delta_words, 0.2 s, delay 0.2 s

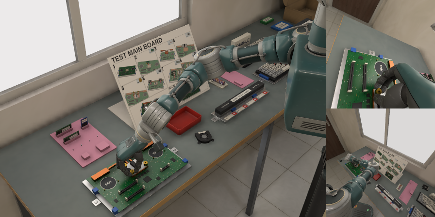R -104 951 857, 8 100 2, -97 8 -22, 7, tips 14 36 124, 24 58 125, 6 57 124, -10 42 56, -22 41 51. Base. Camera 1802, 0 63 78, 100 0 0

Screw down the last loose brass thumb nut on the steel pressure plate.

R left 1 up 5 ccw 26 open 5t500497500i500503500m500503499r500498500l501499501 B500500500
